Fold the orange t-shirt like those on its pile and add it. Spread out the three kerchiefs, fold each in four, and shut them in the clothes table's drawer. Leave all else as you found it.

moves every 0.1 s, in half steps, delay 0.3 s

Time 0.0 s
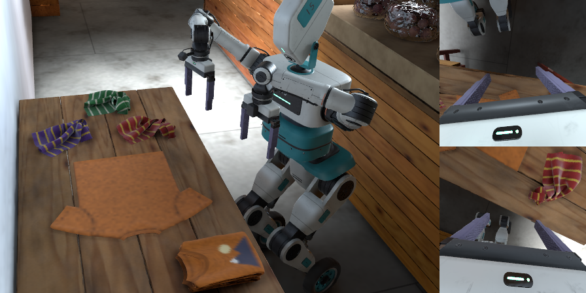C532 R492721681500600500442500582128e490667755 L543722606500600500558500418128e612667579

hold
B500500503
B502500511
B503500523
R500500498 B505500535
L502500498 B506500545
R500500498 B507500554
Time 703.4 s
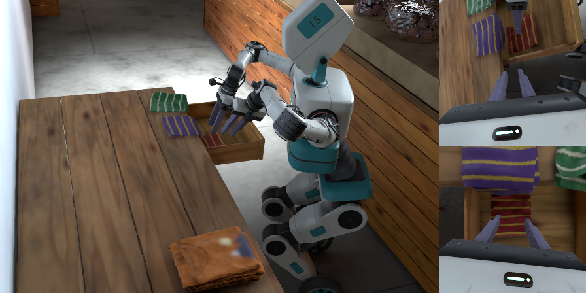C532 R506775726468594489481506598068e552716804 L521749674455585528588537529031e563685581

R496514494500498502500
R489538485502492506500
R484552481503488508500
R485548483503486510500
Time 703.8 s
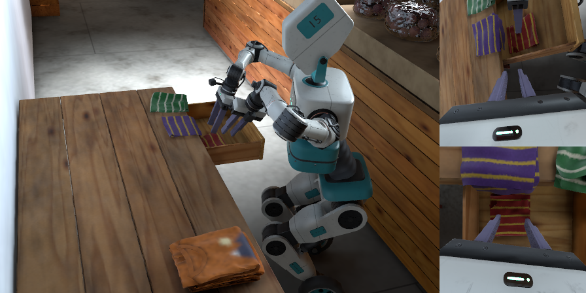C532 R506775726467594489481505598068e552716804 L521749674455585528588537529031e563685581

R491542489503488510500
R496536494502492506500
R498528498500494504500
R498522500500498502500
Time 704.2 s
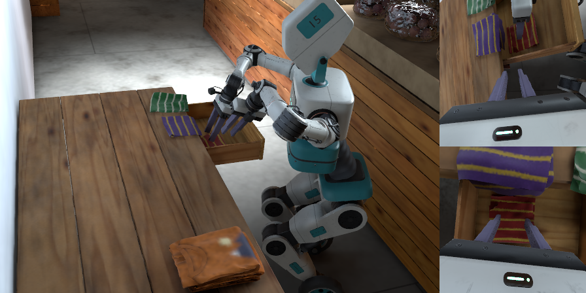C532 R503786722463592488472501596068e550722802 L521749674455585528588537529031e563685581

R500518500
R500512500
R500508500
hold
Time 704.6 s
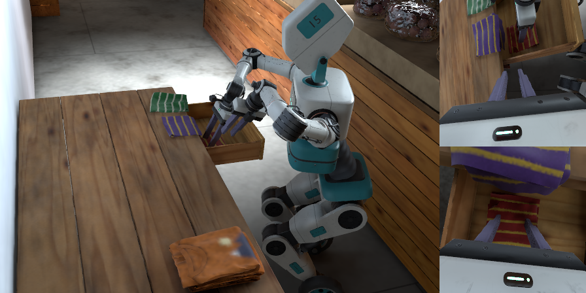C532 R503792721461591488469500595068e550724802 L521749674455585528588537529031e563685581

hold
hold
hold
hold
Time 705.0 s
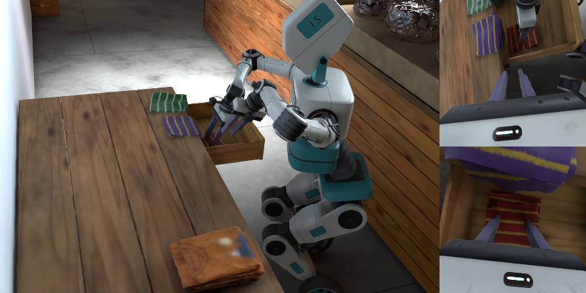C532 R503793721461591487469500595068e550725802 L521749674455585528588537529031e563685581

hold
R500502500
R498504500500498500500
R498504500
R498504500
R500504500
R498504498
R494504496
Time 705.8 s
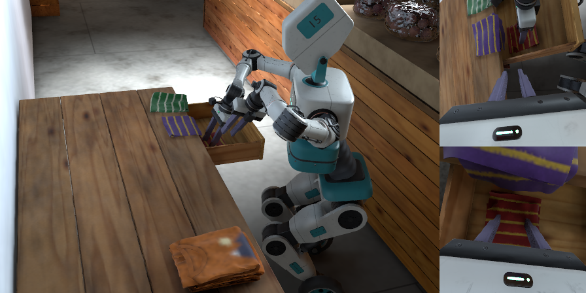C532 R502794721461591487468500595068e550725802 L521749674455585528588537529031e563685581

R489506493498500502500
R485506489
R481506485500500502500
R477504484500500502500
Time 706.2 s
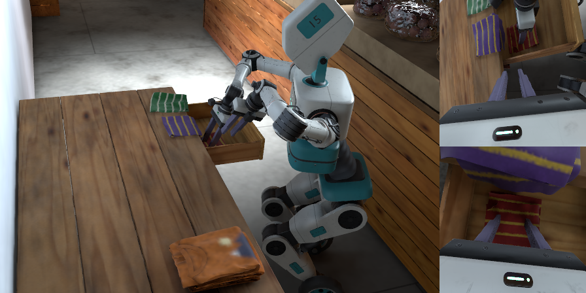C532 R501795721461591487468500595068e549726801 L521749674455585528588537529031e563685581

R477500484
R476498482
R474496482498500502500
R474496482498500504500
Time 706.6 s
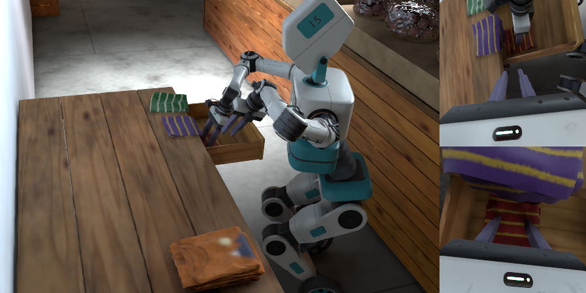C532 R497795717460590487468500595068e547726798 L521749674455585528588537529031e563685581

R477500484
R479504484
R481504487498500502500
R487504491
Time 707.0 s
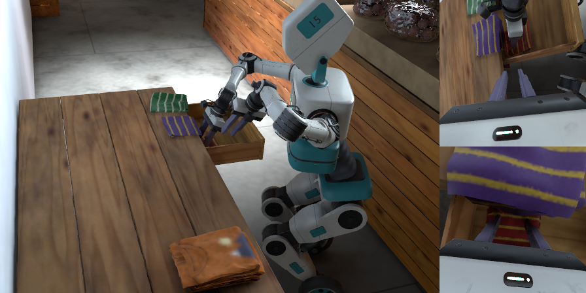C532 R492794714458590486468500595068e545726795 L521749674455585528588537529031e563685581

R492504497500500502500
hold
hold
hold
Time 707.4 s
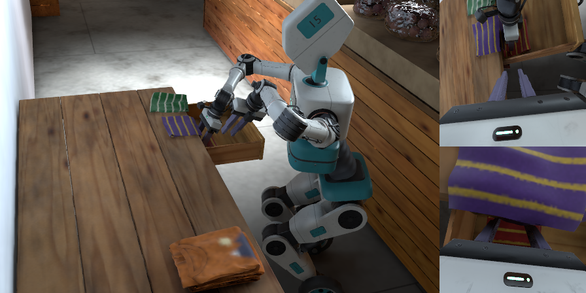C532 R488795711457589485468500595068e543727792 L521749674455585528588537529031e563684581

R496502498500502502500
R490502497498502504500
R486502497498500506500
R482500497498500506500
R482500495498500506500
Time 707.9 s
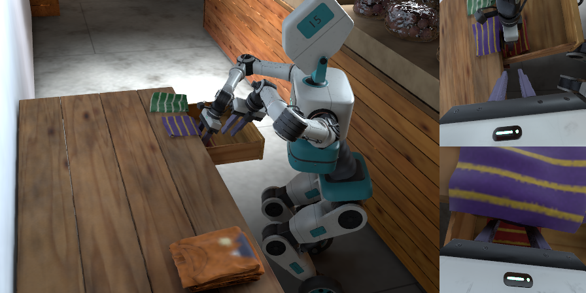C532 R487795711456588485469500595068e543727791 L521749674455585528588537529031e563685581

R484502495498500506500
R488502495
R492502497
hold
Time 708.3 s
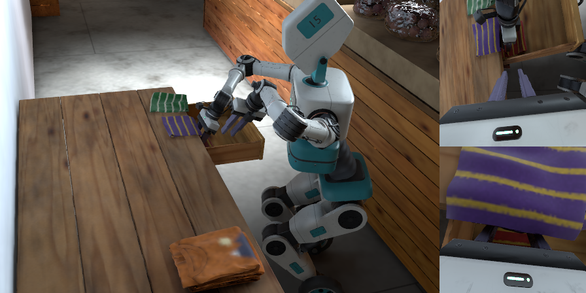C532 R484794710452586484469500595068e543728790 L521749674455585528588537529031e563685581

hold
hold
R504492502500500502500
R508484503498500502497 L498500498
R515472507
